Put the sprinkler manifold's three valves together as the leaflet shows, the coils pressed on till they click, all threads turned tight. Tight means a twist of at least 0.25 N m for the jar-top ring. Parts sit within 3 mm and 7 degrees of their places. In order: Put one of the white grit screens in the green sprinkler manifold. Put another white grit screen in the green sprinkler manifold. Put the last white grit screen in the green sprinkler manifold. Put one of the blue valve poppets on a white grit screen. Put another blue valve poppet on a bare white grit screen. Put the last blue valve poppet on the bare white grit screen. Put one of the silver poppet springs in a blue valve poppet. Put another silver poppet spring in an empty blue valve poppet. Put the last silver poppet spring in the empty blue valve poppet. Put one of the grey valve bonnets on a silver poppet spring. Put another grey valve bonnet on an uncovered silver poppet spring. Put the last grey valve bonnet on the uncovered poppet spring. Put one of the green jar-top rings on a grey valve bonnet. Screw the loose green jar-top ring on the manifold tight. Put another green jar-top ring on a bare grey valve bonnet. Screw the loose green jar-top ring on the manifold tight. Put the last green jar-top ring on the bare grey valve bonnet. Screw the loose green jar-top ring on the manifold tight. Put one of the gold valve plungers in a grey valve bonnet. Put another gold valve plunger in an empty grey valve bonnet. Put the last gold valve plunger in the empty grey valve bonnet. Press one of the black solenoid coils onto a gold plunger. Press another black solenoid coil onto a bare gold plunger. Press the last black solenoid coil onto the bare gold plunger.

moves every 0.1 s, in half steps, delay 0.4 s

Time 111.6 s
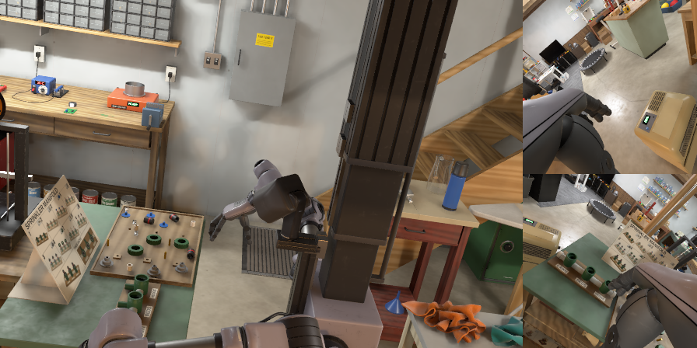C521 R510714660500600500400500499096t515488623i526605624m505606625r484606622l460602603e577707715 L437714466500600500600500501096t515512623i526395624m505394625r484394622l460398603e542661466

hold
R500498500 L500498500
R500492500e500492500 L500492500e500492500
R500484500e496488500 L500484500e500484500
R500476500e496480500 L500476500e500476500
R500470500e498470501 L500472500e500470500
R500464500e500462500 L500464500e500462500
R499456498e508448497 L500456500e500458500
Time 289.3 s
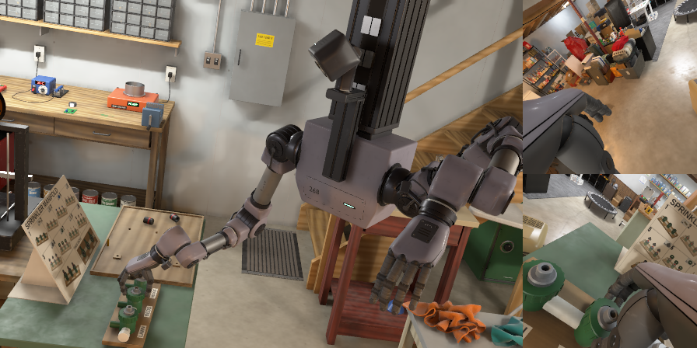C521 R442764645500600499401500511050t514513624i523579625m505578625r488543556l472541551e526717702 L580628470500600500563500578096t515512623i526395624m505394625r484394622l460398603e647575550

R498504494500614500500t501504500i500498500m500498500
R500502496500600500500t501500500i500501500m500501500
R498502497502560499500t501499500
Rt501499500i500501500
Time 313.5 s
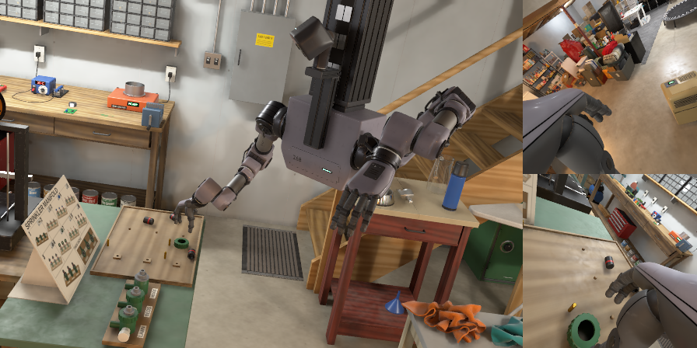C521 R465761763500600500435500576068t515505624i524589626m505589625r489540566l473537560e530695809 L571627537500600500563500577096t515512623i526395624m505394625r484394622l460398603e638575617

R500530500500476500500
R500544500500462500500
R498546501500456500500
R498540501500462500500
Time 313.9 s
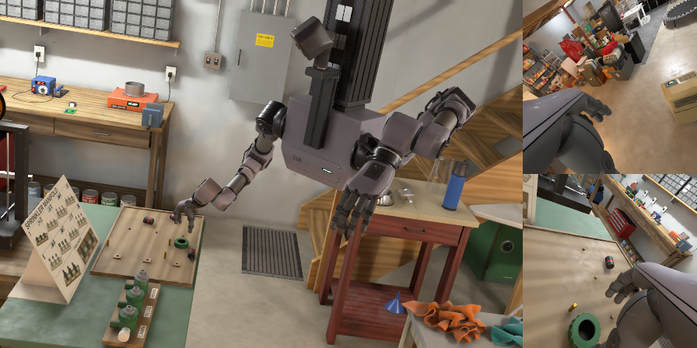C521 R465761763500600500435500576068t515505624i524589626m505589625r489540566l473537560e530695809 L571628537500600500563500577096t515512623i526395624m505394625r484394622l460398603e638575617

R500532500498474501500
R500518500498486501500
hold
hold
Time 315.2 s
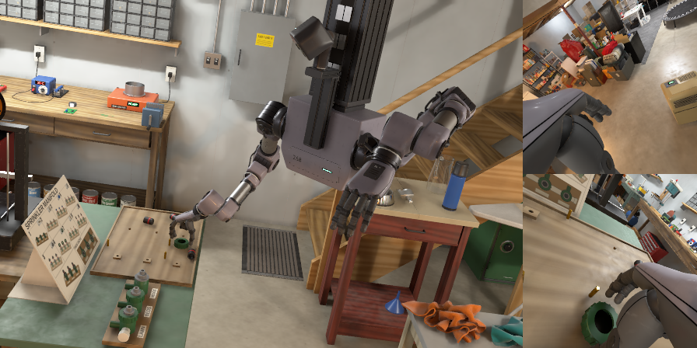C521 R465776763500600500413500549068t515505624i524589626m505589625r489540566l473537560e537696808 L571628537500600500563500577096t515512623i526395624m505394625r484394622l460398603e638575617

Rt500498500i500496500m500500499
Rt500503499i500499499m500497499
Rt501512499i500496499m500493499r500500497l500500498
Rt502522497i499492499m500490498l500500497
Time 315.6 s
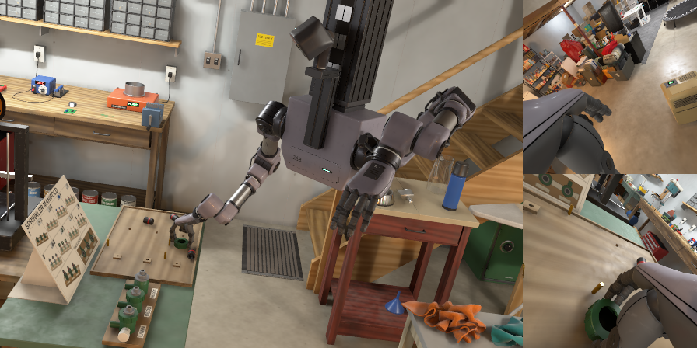C521 R465779764500600500413500549057t515511624i524583626m505582626r489540566l473537560e538697806 L571628537500600500563500577096t515512623i526395624m505394625r484394622l460398603e638575617

Rt502523497i499491499m500489498r500500497
Rt502523496i499489499m500487497r500500497l500500497
R499494498r500500497
R498468497t501522496r500500497l500500498
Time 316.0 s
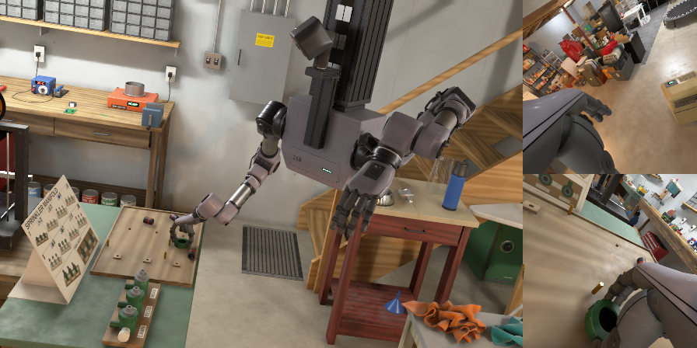C521 R465779763500600500413500549052t515512624i523579625m505580625r489540566l473537559e538697806 L571628537500600500563500577096t515512623i526395624m505394625r484394622l460398603e638575617

R497440492500498500500r500500497l500500498
R493424474500482500500
R488424448500464500500r500501497l500501498
R483440425500446500500
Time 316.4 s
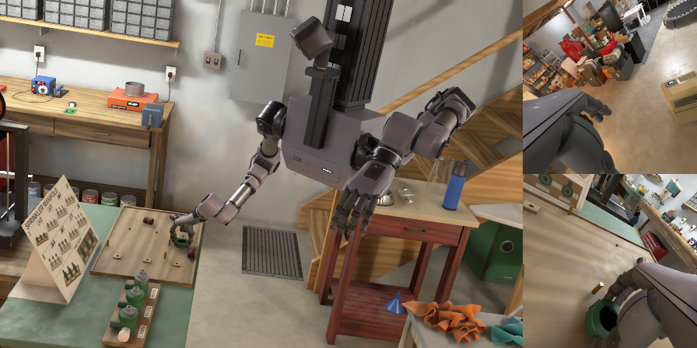C521 R465779763500600500413500549050t515514624i523579625m505580625r489540561l473537556e538697806 L571628537500600500563500577096t515512623i526395624m505394625r484394622l460398603e638575617

R479458413500434500500
R476468404500428500500t502522496r500501499l500501499
R474472400500426500500
R475476399498428501500
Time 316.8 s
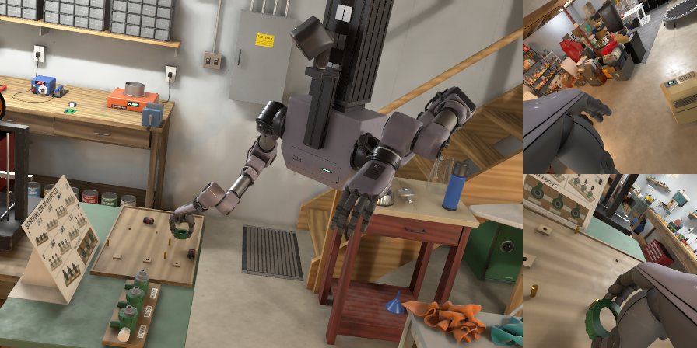C521 R463765758500600500407500538050t515514624i523579625m505580625r489540558l473538553e533691812 L571628537500600500563500577096t515512623i526395624m505394625r484394622l460398603e638575617

R475478399497428499500r500501499l500501499
R475482399497428499500
R474484400500428500500
R476488401500428500500
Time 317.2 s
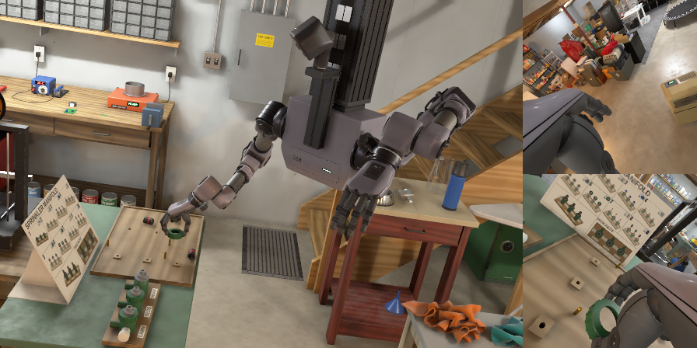C521 R459758739500600501400500490050t515514624i523579625m505580625r488542556l473539552e527694810 L571628537500600500563500577096t515512623i526395624m505394625r484394622l460398603e638575617

R475490399499428498500
R474494400499428498500
R474498400497428499500
R476500401497428499500
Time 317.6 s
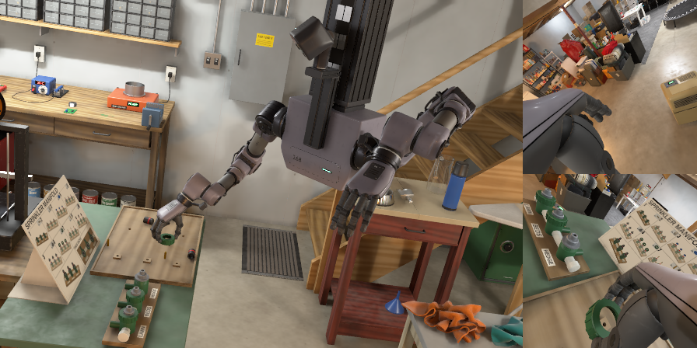C521 R454754719500600501418500443050t515514624i523579625m505580625r488543555l472540551e518700802 L571628537500600500563500577096t515512623i526395624m505394625r484394622l460398603e638575617

R475500399499428498500
R474500398499428498500
R477500405499434498500
R483504425500452500500
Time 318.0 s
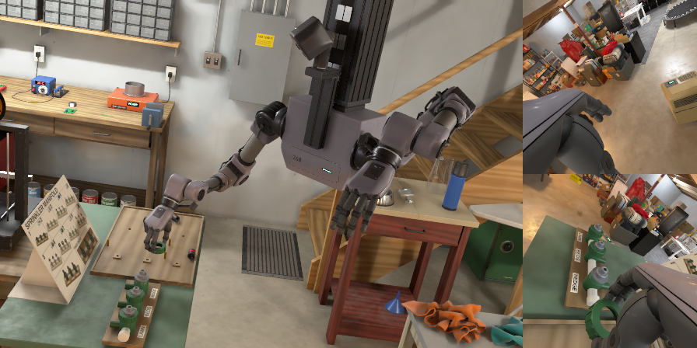C521 R449752699500600501457501410050t515514624i523579625m505580625r488543555l472540551e507708785 L571628537500600500563500577096t515512623i526395624m505394625r484394622l460398603e638575617

R486508442498470501500
R495510470500488500500
R498504489
hold
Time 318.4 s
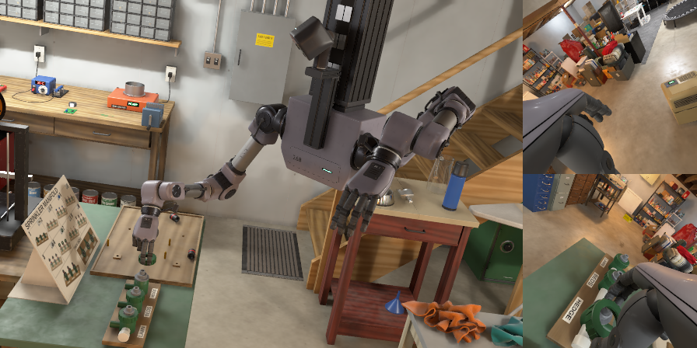C521 R444753679500600500505500400050t515514624i523579625m505580625r488543555l472540551e497713759 L571628537500600500563500577096t515512623i526395624m505394625r484394622l460398603e638575617

hold
R501506502
R502514503
R502526503
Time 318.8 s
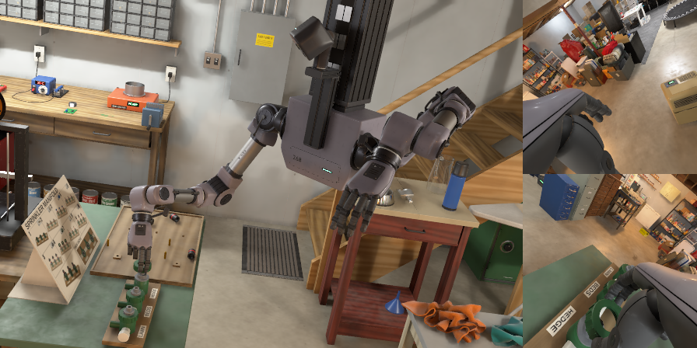C521 R442754671500600500519500402050t515514624i523579625m505580625r488543555l472540551e494713747 L571628537500600500563500577096t515512623i526395624m505394625r484394622l460398603e638575617

R500532500
R500536500
R500532500
R500524500
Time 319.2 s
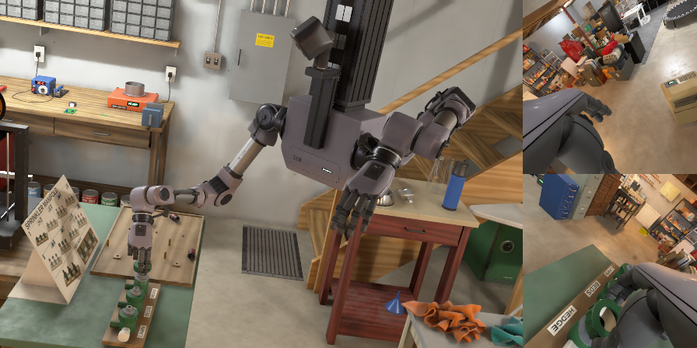C521 R442755671500600500519500402050t515514624i523579625m505580625r488543555l472540551e495713748 L571628537500600500563500577096t515512623i526395624m505394625r484394622l460398603e638575617

R500514500
R500508500
hold
hold
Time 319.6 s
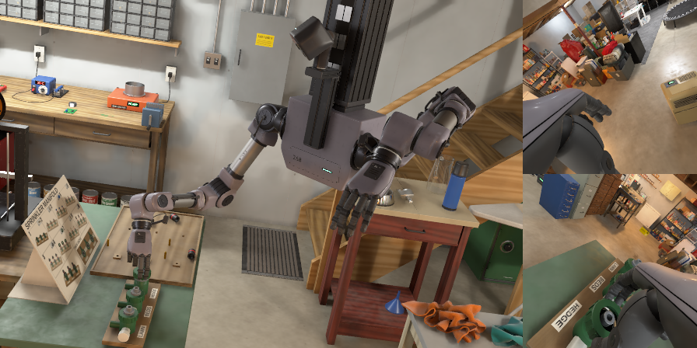C521 R442762671500600500519500402050t515514624i523579625m505580625r488543555l472540551e496713746 L571628537500600500563500577096t515512623i526395624m505394625r484394622l460398603e638575617

R500502500500542500500t503525495i499487498m500485496
R500502500500584500500t503526495
R500502500500606500500
R500502500501608502500t502526495
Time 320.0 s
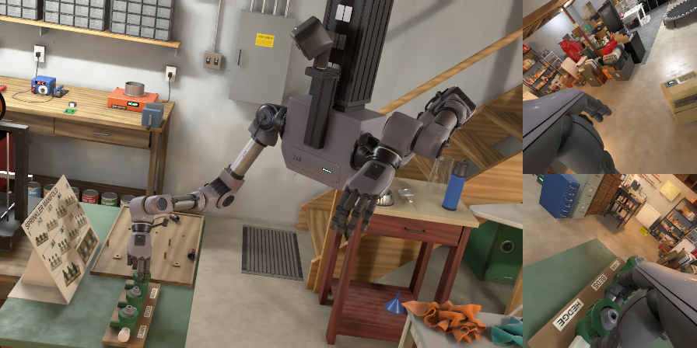C521 R443764671500600500519500402050t515514624i523579625m505580625r488543555l472540551e497714746 L571628537500600500563500577096t515512623i526395624m505394625r484394622l460398603e638575617

R500502500501608502500
R500502500501610502500
R500502500503608501500
R500502500503610501500
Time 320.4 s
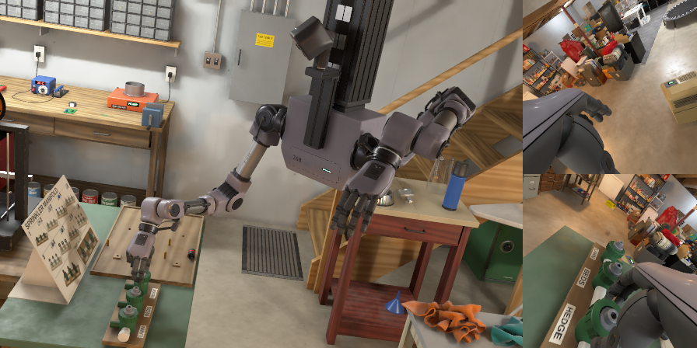C521 R442764671501600500472500404050t516514624i523579625m505580625r488543555l472540551e507718748 L571628537500600500563500577096t515512623i526395624m505394625r484394622l460398603e638575617

R501502502503606501500
R501502502501608502500
R501502502502610499500
R500502500502608499500
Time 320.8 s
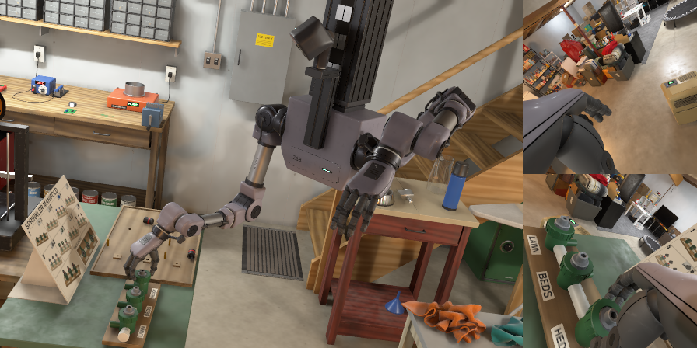C521 R442764671501600499413500451050t516514624i523579625m505579625r488543555l472540551e523721737 L571628537500600500563500577096t515512623i526395624m505394625r484394622l460398603e638575617

R500502500502608499500
R503502501502608499500t500527494
R501502502502610499500
R501502502501608497500
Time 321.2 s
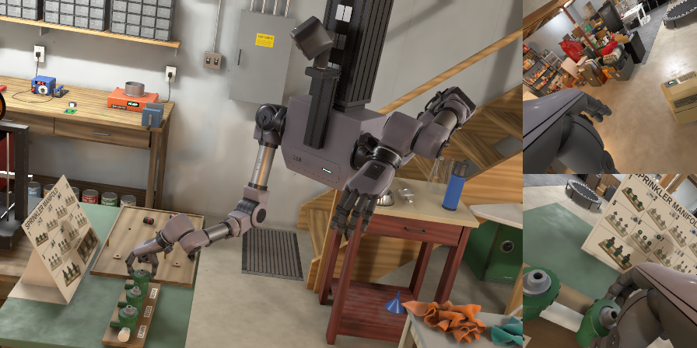C521 R442764671500600499403500524050t516514624i523579625m505579625r488543555l472540551e525718722 L571628537500600500563500577096t515512623i526395624m505394625r484394622l460398603e638575617

R501502502501608497500
R503502501501610497500t501520497i499490499m500489498
R503502501499606498500t501507500i500497500m500496500
R503502501499600498500t501500500i500501500m500501500
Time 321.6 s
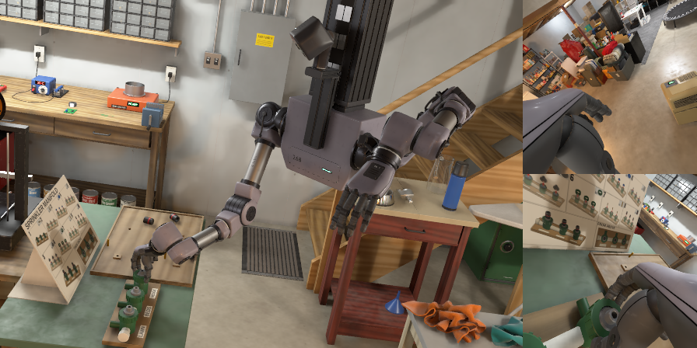C521 R442764671499600500446500584050t515514624i523578625m505579625r488543555l472540551e514709707 L571628537500600500563500577096t515512623i526395624m505394625r484394622l460398603e638575617

R503502501499564498500t500499500
R502502499499528498500i500501500m500501500
R503502501t500499500
Rt500498500i500503500m500503500
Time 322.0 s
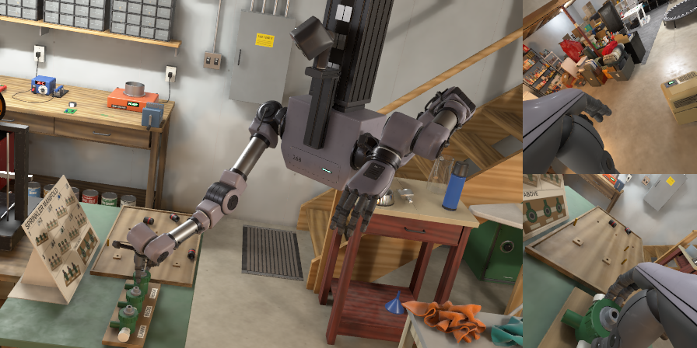C521 R441764671499600500520500598051t514513624i523579625m505580625r488543555l472540551e497695695 L571628537500600500563500577096t515512623i526395624m505394625r484394622l460398603e638575617

R500500500500498500500t500494500i501507500m500506500r500499503l500499502
Rt500493500i501508500m500507500r500499505l500499504
Rt500496500i500505500m500504500r500499505l500499504
R500500500500492500500i500501500r500499506l500499505
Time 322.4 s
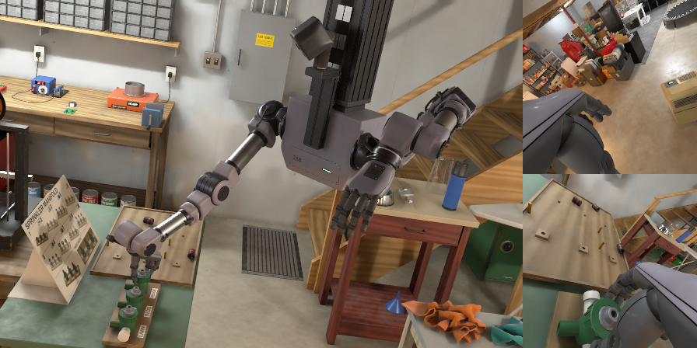C521 R442765671500600500548500588054t515511624i524580625m505581625r488543555l472540551e490688693 L571628537500600500563500577096t515512623i526395624m505394625r484394622l460398603e638575617

R500500500500456500500r500499505l500499504
R500502500500416500500r500499504l500499504
R502502499500394500500
R502500499501388502500r500500501
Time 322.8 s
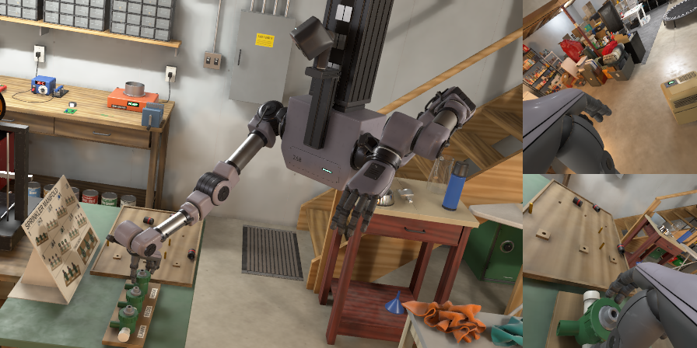C521 R442765671500600500547500588068t515505624i524588626m505588625r488542560l473539555e490688693 L571628537500600500563500577096t515512623i526395624m505394625r484394622l460398603e638575617

R502500499499386503500r500500501
R503502501499386503500t500501500
R500500500499388503500
R500498500501386502500
